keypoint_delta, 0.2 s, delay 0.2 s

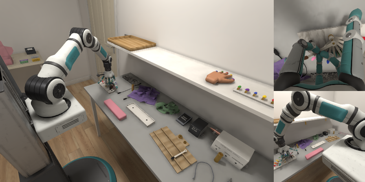R -240 681 1093, 2 100 -3, 40 2 92, 6, tips 0 -11 133, 105 -34 136, 7 8 133, -7 9 133, -103 -34 138. Base. Camera 745, 2 57 82, 100 -4 0

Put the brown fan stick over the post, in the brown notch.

R502508508497497488493500479t500502498i503499497m498499499r502499499l496499496 B500500500
